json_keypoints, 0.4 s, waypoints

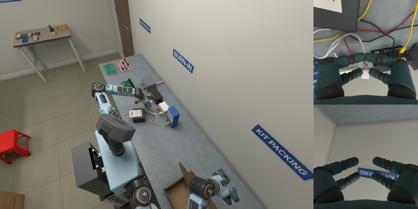R 464 -387 393, 77 -28 -58, 24 96 -14, 25, tips 19 -20 109, 19 20 109, -19 20 109, -19 -20 109. L 431 461 102, 43 4 -90, 14 98 11, 0, tips 19 4 108, 19 -8 108, -19 -14 108, -19 14 108. Base. Camera 89 -320 1146, 30 55 -78, 89 -46 2
{"right": {"points": [371.7, -354.2, 462.0, 458.8, -408.7, 396.0, 469.5, -365.8, 389.8], "thumb": [18.6, -20.5, 108.8], "index": [18.6, 20.4, 109.1], "middle": [-18.6, 20.4, 109.1], "ring": [-18.6, -20.4, 109.1]}, "left": {"points": [379.6, 456.0, 210.7, 432.6, 471.1, 103.6, 429.8, 451.4, 101.3], "thumb": [18.6, 4.1, 108.2], "index": [18.6, -7.6, 108.2], "middle": [-18.6, -13.6, 107.9], "ring": [-18.6, 13.9, 108.2]}, "base": [0.0, 0.0, 0.000]}

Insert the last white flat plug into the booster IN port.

{"right": {"points": [371.8, -354.2, 461.8, 458.9, -408.8, 395.9, 469.6, -365.5, 389.5], "thumb": [18.6, -20.2, 108.0], "index": [18.6, 20.7, 109.5], "middle": [-18.6, 20.7, 109.5], "ring": [-18.6, -20.7, 109.5]}, "left": {"points": [444.6, 511.1, 162.4, 446.7, 521.2, 42.5, 447.4, 501.2, 42.5], "thumb": [18.6, -1.2, 103.5], "index": [18.6, 2.1, 101.3], "middle": [-18.6, -3.7, 101.9], "ring": [-18.6, 3.7, 102.1]}}
